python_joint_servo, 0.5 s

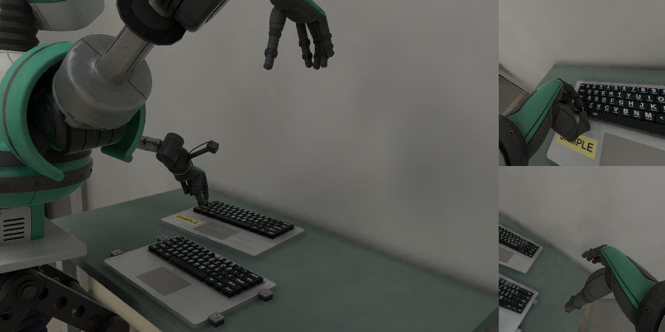R joints 10 123 29 115 113 -72 39, 418 -265 454, 0 0 -100, 100 0 0, 96, tips 15 -12 123, 21 106 124, 4 106 125, -13 107 122, -28 104 102. L joints 64 42 -81 106 22 -83 116, 541 136 44, 22 -20 -96, -74 -68 -3, 4, tips 18 -32 107, 18 -58 108, 6 -43 69, -10 -41 62, -21 -39 56. Torso joints 270. Base. Camera -252 -855 500, 67 69 -26, 72 -69 2
right.servo_j([0.179, 2.151, 0.509, 2.010, 1.971, -1.256, 0.678])
right.gripper.move(0.096)
right.move_thumb(0.015, -0.012, 0.123)
right.move_index(0.021, 0.106, 0.124)
right.move_middle(0.004, 0.106, 0.125)
right.move_ring(-0.013, 0.107, 0.122)
right.move_little(-0.028, 0.104, 0.102)
left.servo_j([1.118, 0.728, -1.416, 1.844, 0.389, -1.445, 2.031])
left.gripper.move(0.004)
left.move_thumb(0.018, -0.032, 0.107)
left.move_index(0.018, -0.058, 0.108)
left.move_middle(0.006, -0.043, 0.069)
left.move_ring(-0.010, -0.041, 0.062)
left.move_little(-0.021, -0.039, 0.056)
torso.move(0.270)
base.move(0.000, 0.000, 0.000)

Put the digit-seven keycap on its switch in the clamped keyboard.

right.servo_j([0.181, 2.151, 0.510, 2.009, 1.973, -1.258, 0.677])
left.servo_j([1.113, 0.604, -1.522, 2.020, 0.326, -1.434, 1.940])
left.gripper.move(0.002)
left.move_thumb(0.017, -0.033, 0.106)
left.move_index(0.019, -0.056, 0.107)
left.move_middle(0.006, -0.043, 0.070)
torso.move(0.269)
